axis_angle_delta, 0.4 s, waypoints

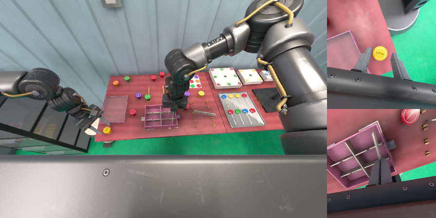R 403 -52 82, -1 -1 -100, -12 -99 1, 2. L 318 305 65, -17 -29 -94, -86 51 0, 45. Base. Head 0 60. Camera 117 0 597, 50 0 -86, 0 -100 0

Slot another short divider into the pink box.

right position: 0.5 2.4 -0.7; rotation: 0.02 -0.03 1.00 10.7; gripper: 0.0
left position: 0.0 0.0 0.0
base: 0.0 0.0 0.0
